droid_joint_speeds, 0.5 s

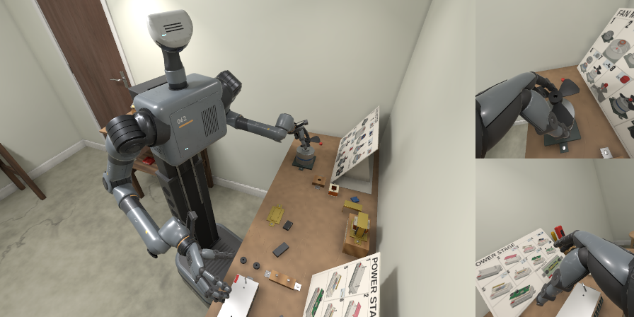R joints -38 14 2 121 -142 6 -137, 463 -241 210, 77 50 -39, 61 -76 22, 96, tips 17 -13 122, 29 106 123, 6 107 125, -18 107 121. L joints -41 21 12 127 -15 -79 124, 270 551 149, 45 17 -88, 44 -90 5, 54, tips 17 2 124, 28 -93 126, 6 -45 63, -14 -43 56. Torso joints 779. Base. Camera 746 -434 897, -56 55 -62, 74 67 -7

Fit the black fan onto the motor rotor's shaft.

[0.00, 0.01, 0.00, 0.00, 0.00, 0.00, 0.00, 0.00, 0.000, 0.000, 0.000, 0.000, 0.000, 0.000, 0.000, 0.000, 0.000, 0.000, 0.000, 0.000, 0.01, -0.03, -0.07, -0.07, -0.08, 0.05, 0.06, 0.59, 0.000, 0.000, 0.000, 0.000, 0.000, 0.000, 0.000, 0.000, 0.000, 0.000, 0.000, 0.000, 0.001, 0.000, 0.000, 0.000]
